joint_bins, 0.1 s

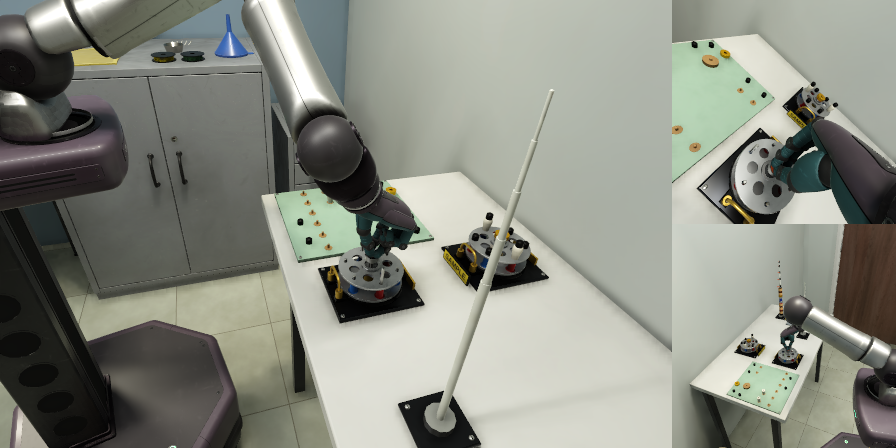R joints 14 68 -58 92 102 71 -108, 467 -346 80, -4 8 -100, 100 2 -4, 0, tips 15 41 124, 23 49 125, 6 50 124, -9 40 63, -21 39 57. Torso joints 663. Base. Camera 151 -760 486, 42 71 -57, 87 -48 4

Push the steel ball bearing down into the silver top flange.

128 130 128 128 130 128 127 0 129 133 126 127 125 127 128 126 127 128 128 128 128 129 127 128 128 128 128
